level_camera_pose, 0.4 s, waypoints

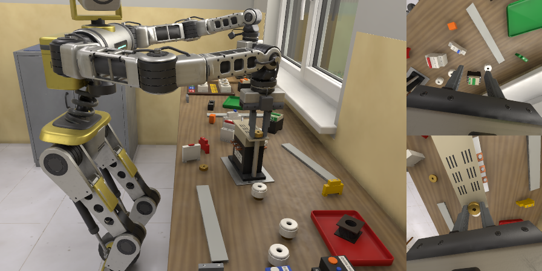R 166 343 846, 0 100 0, 99 0 16, 25. L 192 270 1338, 0 100 0, 71 0 70, 48. Base. Camera 502, 1 39 92, 100 -3 0
R541586462500600500599500516025 L548568585500600500571500570048 B500500500

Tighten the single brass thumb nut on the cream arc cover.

R541586462500600500576500435036
